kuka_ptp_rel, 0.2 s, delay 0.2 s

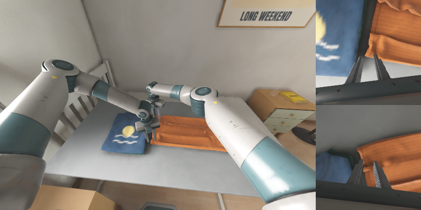R joints 85 -8 -108 45 96 -79 -106, 712 68 55, -1 -10 -99, -34 -93 10, 33. L joints 99 25 -125 115 85 -52 108, 511 86 55, 0 -11 -99, 34 -94 10, 33. Torso joints 671. Base. Camera 140 9 665, 76 7 -65, 9 -100 0

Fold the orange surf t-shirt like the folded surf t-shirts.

R: PTP_REL {A1 0.09, A2 0.09, A3 -0.01, A4 0.33, A5 -0.03, A6 0.02, A7 0.24}
L: PTP_REL {A1 -0.07, A2 -0.35, A3 0.14, A4 2.01, A5 -1.65, A6 -0.32, A7 2.94}
SET_base({forward 10.7, left 4.0, turn_left 0.01})
